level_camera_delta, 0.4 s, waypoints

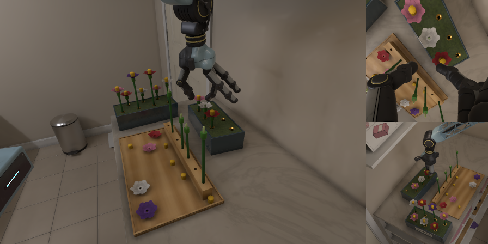R 46 274 644, 7 99 13, 94 -2 -33, 37, tips 0 -31 176, 30 124 157, 0 29 178, -30 122 160. Camera 479, -3 51 86, 100 5 0

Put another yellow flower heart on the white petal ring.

R460482443500534500484t500510498i500500501m500486497r500502498
